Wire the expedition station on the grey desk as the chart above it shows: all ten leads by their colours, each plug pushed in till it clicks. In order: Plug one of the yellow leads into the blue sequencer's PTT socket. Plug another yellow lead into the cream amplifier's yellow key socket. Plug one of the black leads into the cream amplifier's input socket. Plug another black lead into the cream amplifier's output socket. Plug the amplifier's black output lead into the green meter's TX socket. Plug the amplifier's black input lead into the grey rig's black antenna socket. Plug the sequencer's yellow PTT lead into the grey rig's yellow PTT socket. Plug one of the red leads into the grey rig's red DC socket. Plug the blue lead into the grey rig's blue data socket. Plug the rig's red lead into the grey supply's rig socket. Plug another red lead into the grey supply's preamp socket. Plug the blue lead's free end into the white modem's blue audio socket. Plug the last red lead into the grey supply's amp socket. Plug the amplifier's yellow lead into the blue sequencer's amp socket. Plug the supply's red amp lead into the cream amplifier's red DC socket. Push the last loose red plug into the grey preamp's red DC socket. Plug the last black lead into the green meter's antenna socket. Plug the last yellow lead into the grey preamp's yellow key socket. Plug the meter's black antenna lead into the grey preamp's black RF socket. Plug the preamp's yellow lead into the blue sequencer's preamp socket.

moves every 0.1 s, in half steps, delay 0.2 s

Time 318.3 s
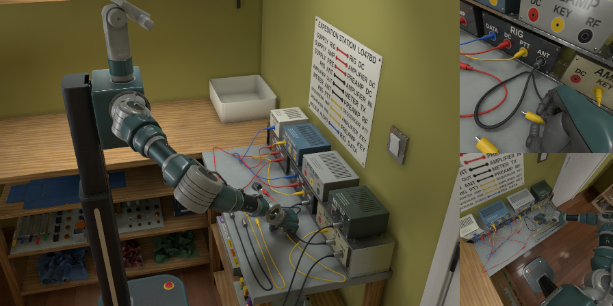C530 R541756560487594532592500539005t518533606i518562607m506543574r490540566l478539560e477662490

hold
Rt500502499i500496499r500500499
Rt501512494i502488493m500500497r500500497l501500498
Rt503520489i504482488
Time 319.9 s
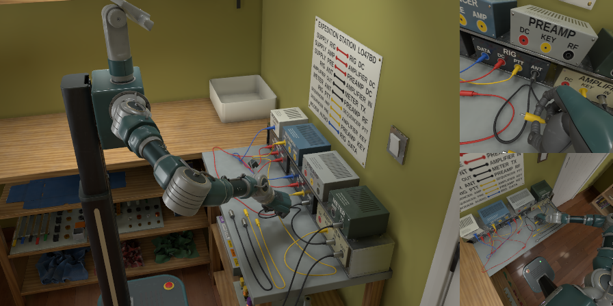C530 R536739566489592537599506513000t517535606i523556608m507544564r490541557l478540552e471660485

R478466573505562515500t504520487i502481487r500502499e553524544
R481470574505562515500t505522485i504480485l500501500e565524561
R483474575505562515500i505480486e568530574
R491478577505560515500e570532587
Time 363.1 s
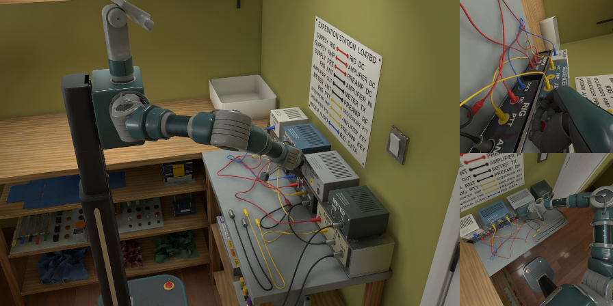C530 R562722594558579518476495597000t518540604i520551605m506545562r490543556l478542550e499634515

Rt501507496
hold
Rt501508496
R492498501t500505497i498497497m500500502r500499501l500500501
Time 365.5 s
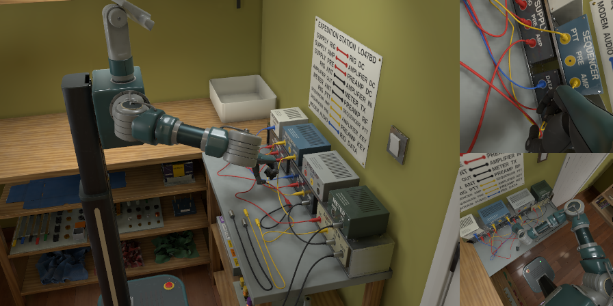C530 R535739606531588465576500566011t517528606i518566608m506544574r490540566l479539560e506658533

hold
R498506501
R498514501500502500500
R497516499
R498514501
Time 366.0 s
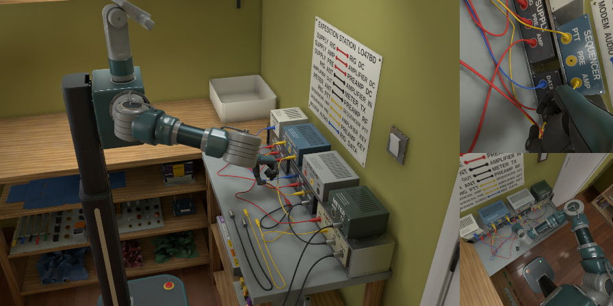C530 R535740606531588465576500566011t517528606i518566608m506544574r490540566l479539560e506658533

hold
R496502502
hold
Rt500504500i500495500
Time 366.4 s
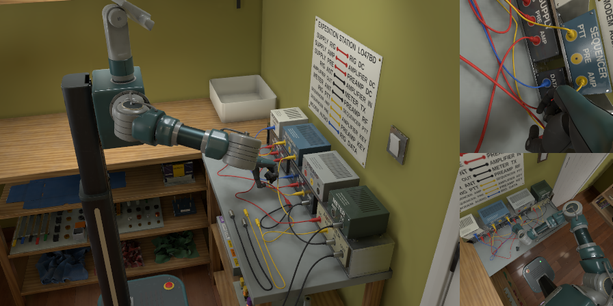C530 R535742606530588464576500565011t517528606i518566608m506544574r490540566l479539560e506661534

hold
R498500501t500504500i500495500
Ri501495500
Rt500502500i501495500
Rt500502500i501494500
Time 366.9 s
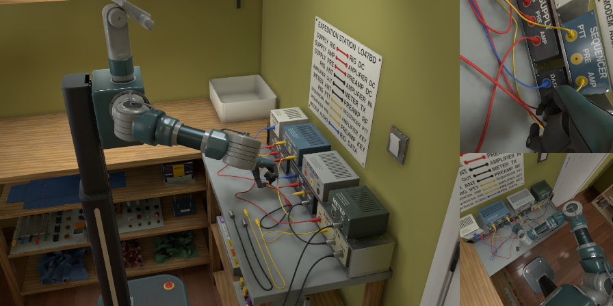C530 R535742606530588464576500565006t517532606i518561608m506544574r490540566l479539560e506661534

Rt500503500i500494500
Rt500503500i500495499
Rt500503500i500495499
Rt500503500i501495499
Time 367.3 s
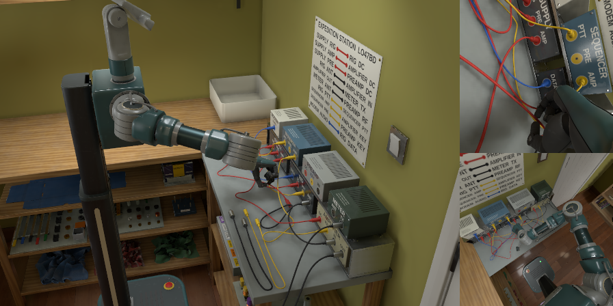C530 R535743606530588464576500565000t517535606i519555608m506544574r490540566l479539560e506661534

Rt500503500
Rt500505500i501495498
hold
Rt500505497i501494496l500500499
Rt502514491i503486490m500500497r500500498l501501498
Rt503521484i505480482r500500497l501500497
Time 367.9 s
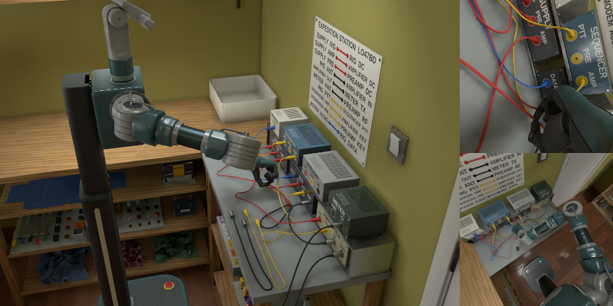C530 R535743606530588464576500565000t518538608i519552609m506543574r490540566l479539560e506661533

R496492502t503522483i505479482m500500497r500500497l501501497
R491478504t503522485m500500497r500500497
R487466506i505481485m500500497r500500497l501500498
R483458510m500500497r500500497l500500498e504474500
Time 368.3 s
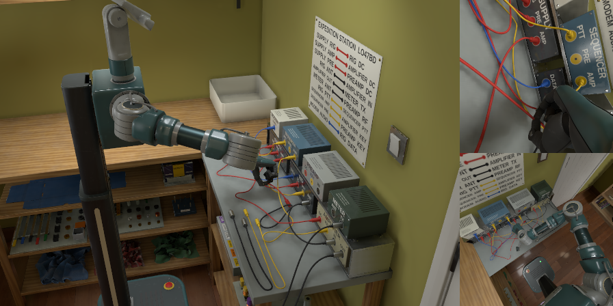C530 R535741606530588464576500565000t519540605i520549606m506544571r490540563l479539557e506660533

R479452516m500500497r500500497l500500498e506472508
R471450524m500500497l500500498e507472516
R470452527m500500497r500501497l500501498e506480519
R472458526m500500497l500501498e506484517
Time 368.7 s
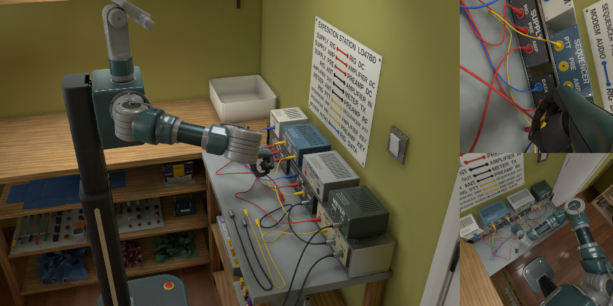C530 R531732609530588465576500565000t518540606i520549607m506544567r490540559l479540554e507656534

R480472518m500501498
Rm500501498r500501499l500501499
R496498502m500501499l500501499
Rt503521485r499501499
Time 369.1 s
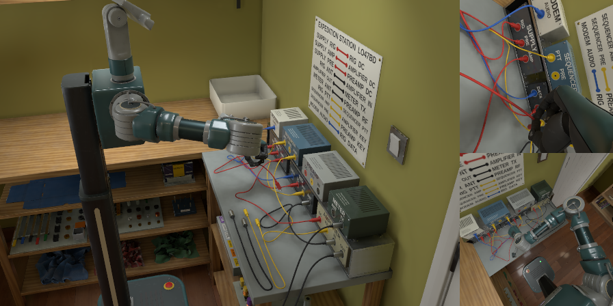C530 R526724613530588465576500565000t518540606i520549607m506544563r490541557l478541552e508652538

Rr499501499
Rr499502499
hold
hold
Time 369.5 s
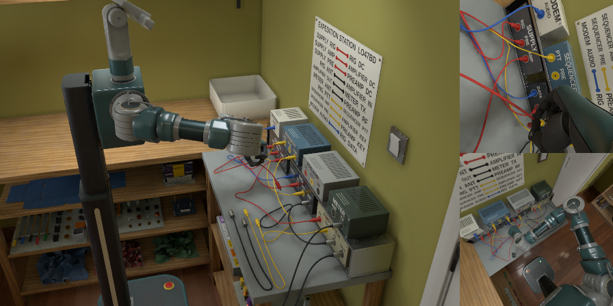C530 R526725613530588464576500565000t518540606i520549607m506545563r490542556l478542551e508652538

hold
R497498503
R495492509500504500500
R491484515500510500500
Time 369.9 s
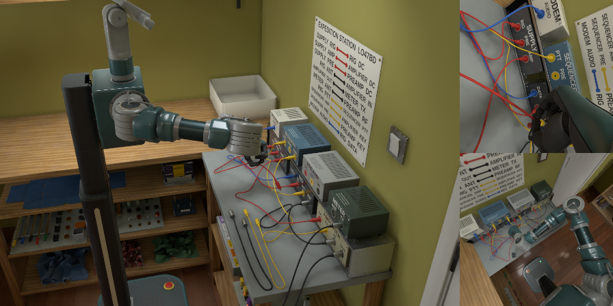C530 R526725613530588464576500565000t518540606i520549607m506545563r489543556l478542551e508652538

R485476524499518498500
R476472535497526499500
R466482542498532501500
R457496546500534500500e503516584
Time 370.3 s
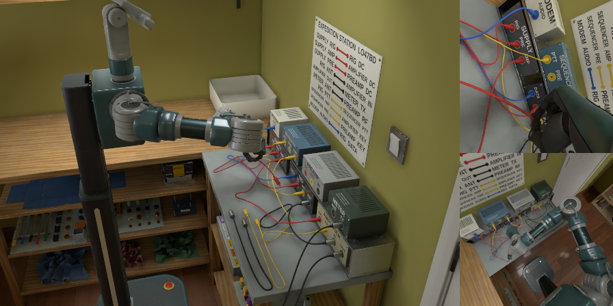C530 R524721617527588461582500557000t518540606i520549607m506545563r489543556l478542551e509652543

R451510546500534500500
R446518546499532498500
R447528539499528498500
R450536531500524500500e484530566
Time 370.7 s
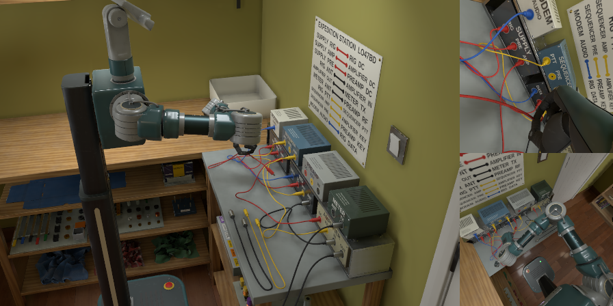C530 R514721626516588456594500534000t518540606i520549607m506545563r489543556l478542551e510656561

R455544522498516501500e486512557
R461548515498510501500e487516543
R464550512500506500500e484534529
R467550510500506500500
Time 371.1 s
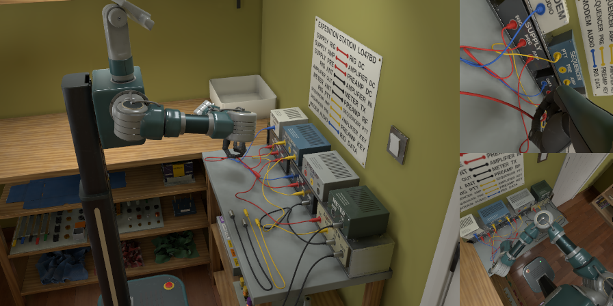C530 R504729632509588453598500520000t518540606i520549607m506545563r489543556l478542551e506662576

R473546512e481548517
R478540514e480554509
R486536517502498499500e480552505
R491534519e480546505
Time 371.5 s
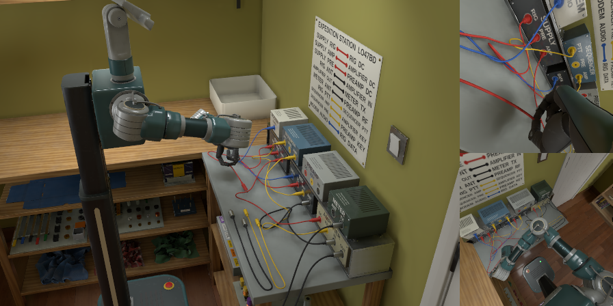C530 R498740635507588453599501516000t518540606i520549607m506545563r489543556l478542551e503671581

R491532519e478546505
R490532517500498500500e476546504
R492532517e475544503
R492528517502496499500e476540504
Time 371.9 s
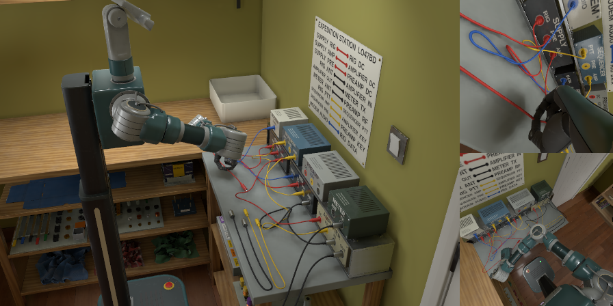C530 R496748639507588453599501517000t518540606i520549607m506545563r489543556l478542551e498682583

R493522514e479532503
R495514509e486522502
hold
hold
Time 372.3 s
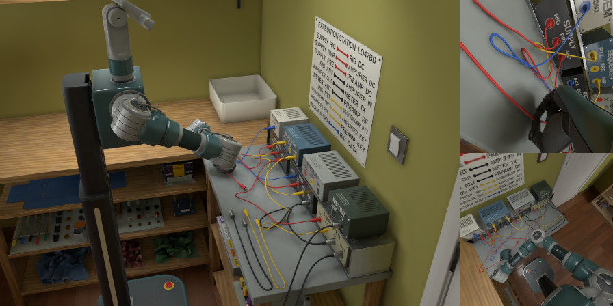C530 R495753642508588454598501519000t518540606i520549607m506545563r489543556l478542551e493690583

hold
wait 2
R499500498
hold
R499500498
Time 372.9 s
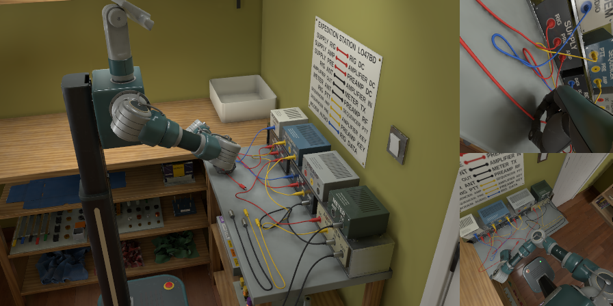C530 R495754642508588454598500519000t518540606i520549607m506545563r489543556l478542551e492691583

hold
hold
hold
hold
Rt502514491i503488491m500500502r500499502l500499501
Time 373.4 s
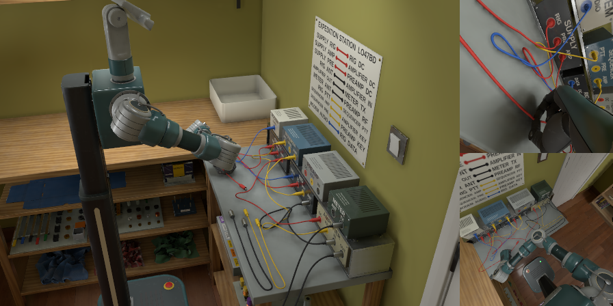C530 R495754642508588454598500519000t518540606i520549607m506545563r489543556l478542551e492691583

Rt500500497i500504498m500499504r500499504l500499503
Rt499490501i498515501m500499509r501496507l501497506
Rt499487502i498517502m500499506r500498508l501498507
Rt500487503i498515502
Rt500495500i499505500m500500504
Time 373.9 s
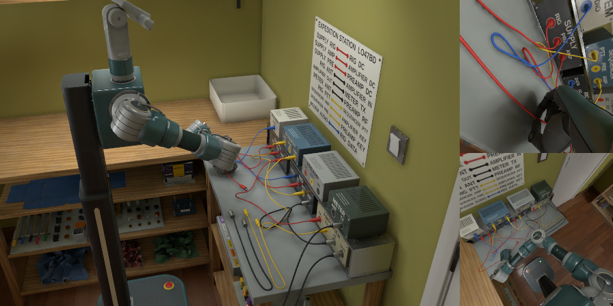C530 R495754642508588454598500519001t517535605i519558607m507544569r490540561l478539555e492691583

Rt500500499i500499500
hold
Rt500501500
R498498501
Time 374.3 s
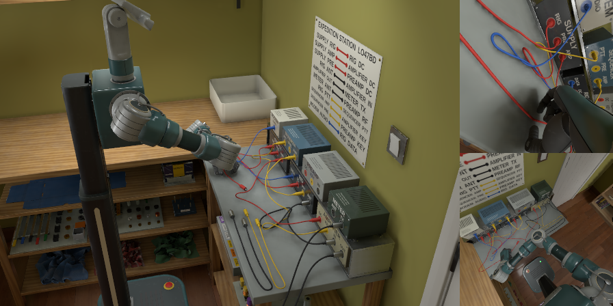C530 R495754642508588454598500519012t517528606i517566608m507543574r490540565l478539559e492691583

R498490501
R499482498e499506494
R504476489497494499500e503508481
R508474479497486499500e513496470
R520482462497476497500
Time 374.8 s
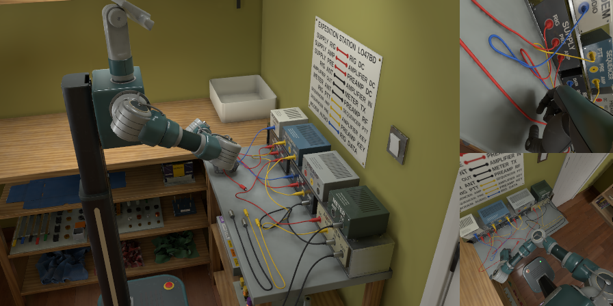C530 R495752642509588454598500519011t517528606i518565608m507543574r490540565l478539559e492692582

R529492448494466496500
R532496440492460497500
R532498440492460497500
R532500444495464498500e527460424
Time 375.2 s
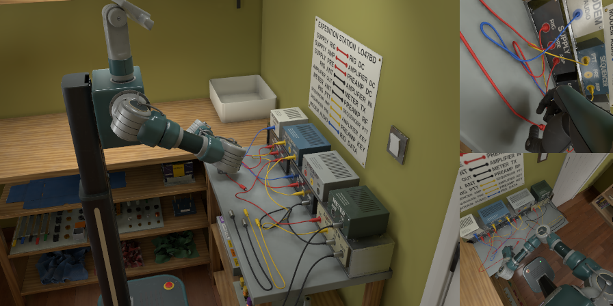C530 R500748634518587453593499536011t517528606i518565608m507543574r490540565l478539559e497689572

R528502450496472500500e521462434
R521504464497484499500
R513506479
R505504491
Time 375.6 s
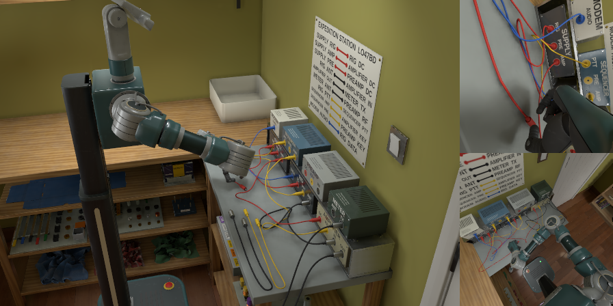C530 R507748622532584456581501559011t517528606i518565608m507544574r490540565l478539559e503680556

hold
hold
hold
hold
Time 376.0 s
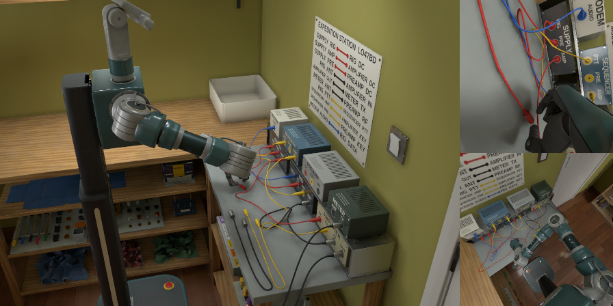C530 R510749619533584457579500561011t517528606i518565608m507543574r490540565l478539559e504679552

hold
R497500503
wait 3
R499500503497500497500
R501502502493498494500
R503506503490496492500
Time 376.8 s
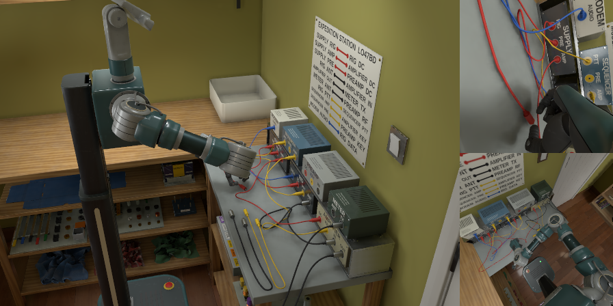C530 R510749619533584457579500561011t517528606i518565608m507543574r490540565l478539559e504680552

R503508503489496490500
R502508504487498491500
R503506503487498491500
R502506504490498492500
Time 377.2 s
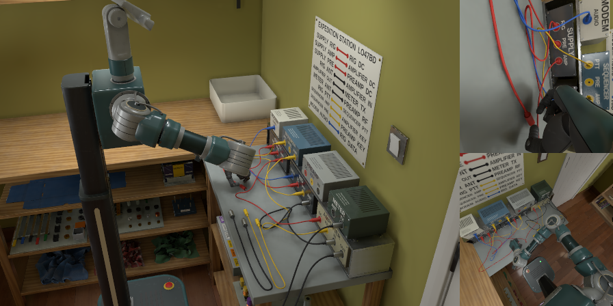C530 R511750619539578451578500563011t517528606i518565608m507544574r490540565l478539559e503680556

R501510502496498495500
R498510501
R497510499
R498510501
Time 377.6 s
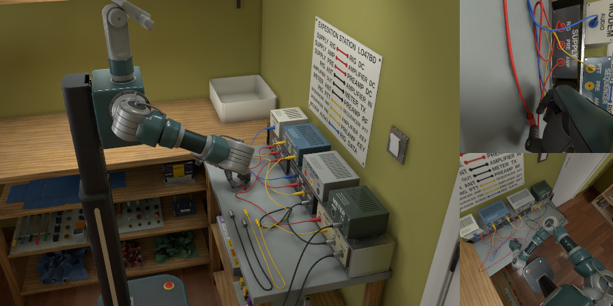C530 R512752619543573447577500564011t517528606i518565608m507544574r490540565l478539559e503681560

R498510501
R496510502
R496510502e500500504
R498508501
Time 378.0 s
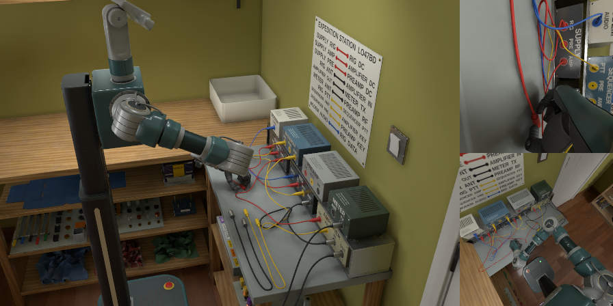C530 R512754619543573447577500564011t517528606i518565608m507544574r490540565l478539559e502683560

R498498501
hold
hold
hold
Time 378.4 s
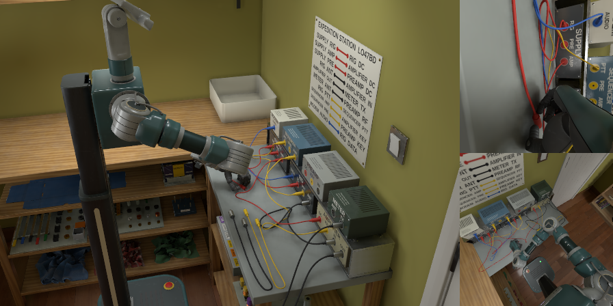C530 R512754619543573448577500564011t517528606i518565608m507544574r490540565l478539559e502682560

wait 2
R498502501
Rt500502500i500497500
Rt500504500i500495500
hold
Rt501504500i501495500
R496502502i500495500
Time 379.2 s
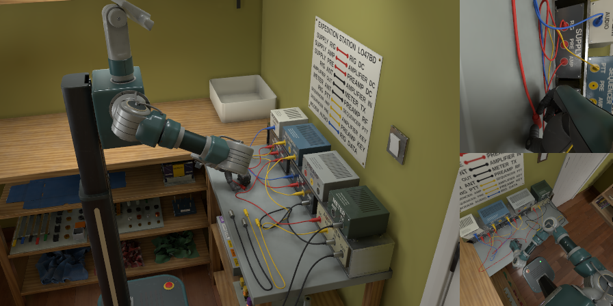C530 R512754619543573448577500564009t517530606i518563608m507543574r490540565l478539559e502682560

Rt500502500i500495500
Rt500498500i500499500
Rt501507496i502492495m500500498r500500499l500500499
Rt502515491i503485490m500500497r500500497l501500498
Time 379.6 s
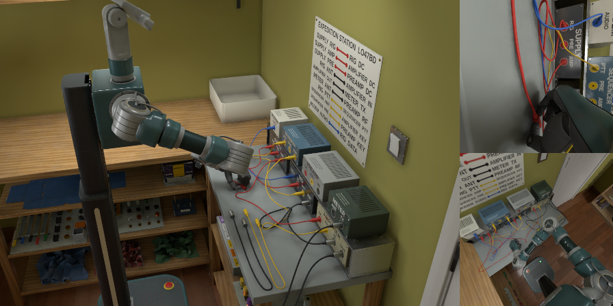C530 R512754619543573448577500564003t517533607i518559608m507543574r490540565l478539559e502682560

Rt503521487i504481486m500500497l501501497
Ri504481487m500500497r500500497
R496498502t503521487i503479486m500500497r500500497l501501497
R497492499m500500497
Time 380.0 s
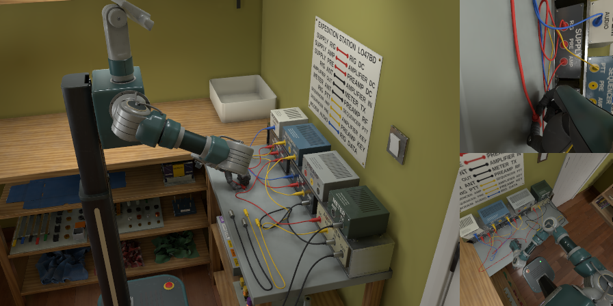C530 R512754619543573448577500564002t518534606i520558607m507544571r490540563l479539557e502682560

R500476496500496500500t502520487i504480487m500500497r500501497l500500498
R504460489500492500500t501516490i503484490m500500497r500501497l500500498
R510444478500484500500t500512493i502488493m500500497l500500498
R517434464500474500500t500510494i502490494m500500497r500501497l500501498
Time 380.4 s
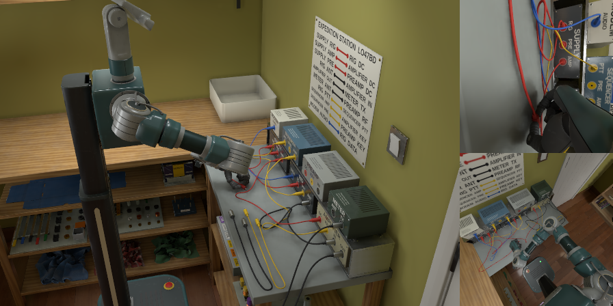C530 R512752619544573448576500565002t519534607i519558608m507544568r490541560l479540554e503681559

R526428451501464502500m500500497l500501498
R535428441503458501500t501511494i501489494m500501498
R540432434503454501500t501513493i501487492r500501499l500501499e483398359
R546438431503450503500t502515491i501485490e455402347
